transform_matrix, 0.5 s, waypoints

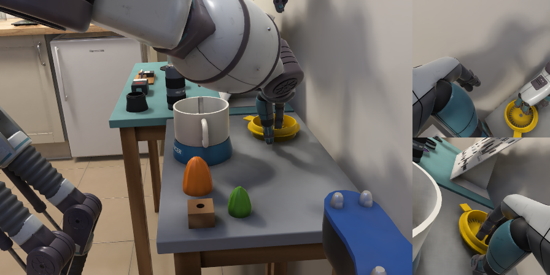R 694 -18 33, 2 22 -98, 11 97 22, 29, tips 21 33 153, 30 82 155, 6 83 155. L 638 87 312, 0 0 -100, -100 0 0, 119, tips 22 14 152, 30 -130 154, 6 -130 154. Camera 678 -904 399, -14 91 -40, 99 14 -4
right matrix: -0.993 0.115 0.024 0.694 0.117 0.969 0.216 -0.018 0.001 0.217 -0.976 0.033; gripper: 0.029; thumb: 0.021 0.033 0.153; index: 0.030 0.082 0.155; middle: 0.006 0.083 0.155
left matrix: 0.000 -1.000 0.000 0.638 -1.000 0.000 0.000 0.087 0.000 0.000 -1.000 0.312; gripper: 0.119; thumb: 0.022 0.014 0.152; index: 0.030 -0.130 0.154; middle: 0.006 -0.130 0.154

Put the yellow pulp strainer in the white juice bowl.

right matrix: -0.993 0.114 0.031 0.694 0.118 0.972 0.205 -0.019 -0.007 0.207 -0.978 0.030; gripper: 0.018; thumb: 0.021 0.038 0.153; index: 0.030 0.075 0.155; middle: 0.006 0.076 0.155
left matrix: 0.000 -1.000 -0.001 0.638 -1.000 0.000 0.000 0.088 0.000 0.001 -1.000 0.311
